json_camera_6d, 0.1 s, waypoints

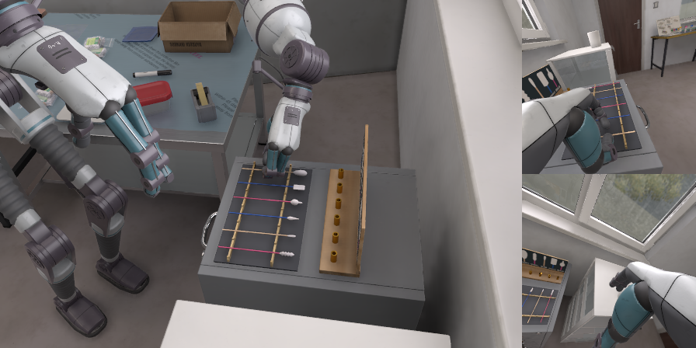R -181 -24 592, 7 72 69, 82 35 -44, 119, tips 21 -14 152, 30 130 154, 6 130 155. L 13 -10 1066, -29 73 62, -2 -65 76, 2, tips 24 -42 133, 27 -75 135, 8 -55 93. Camera 1492, -7 -72 -69
{"right": {"position": [-0.181, -0.024, 0.592], "rotation": [0.564, -0.600, 0.567, 0.823, 0.353, -0.445], "gripper": 0.119, "thumb": [0.021, -0.014, 0.152], "index": [0.030, 0.130, 0.154], "middle": [0.006, 0.130, 0.155]}, "left": {"position": [0.013, -0.010, 1.066], "rotation": [-0.957, -0.202, -0.206, -0.025, -0.653, 0.757], "gripper": 0.002, "thumb": [0.024, -0.042, 0.133], "index": [0.027, -0.075, 0.135], "middle": [0.008, -0.055, 0.093]}}

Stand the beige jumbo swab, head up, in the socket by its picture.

{"right": {"position": [-0.181, -0.024, 0.592], "rotation": [0.564, -0.601, 0.567, 0.823, 0.353, -0.445], "gripper": 0.119, "thumb": [0.021, -0.014, 0.152], "index": [0.030, 0.130, 0.154], "middle": [0.006, 0.130, 0.155]}, "left": {"position": [0.010, -0.006, 1.070], "rotation": [-0.957, -0.197, -0.212, -0.034, -0.652, 0.757], "gripper": 0.002, "thumb": [0.024, -0.041, 0.134], "index": [0.027, -0.075, 0.136], "middle": [0.008, -0.055, 0.093]}}
